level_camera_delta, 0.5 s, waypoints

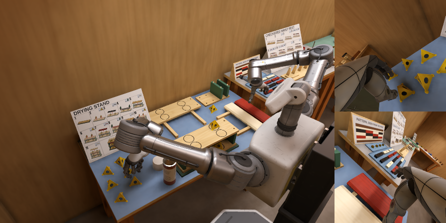R 559 933 1323, 0 100 0, 74 0 68, 104, tips 6 -34 118, 25 136 118, 6 136 119, -11 137 114. L -170 1002 787, -6 98 -19, 73 17 66, 40, tips 14 -23 134, 26 -79 136, 7 -79 135, -10 -43 71. Base. Camera 1085, 0 62 78, 100 1 0

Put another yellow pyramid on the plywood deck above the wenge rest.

R500500500t500500500i500500500m500501500r500500500 L500560500500501500500t500499500r500500499 B500500500
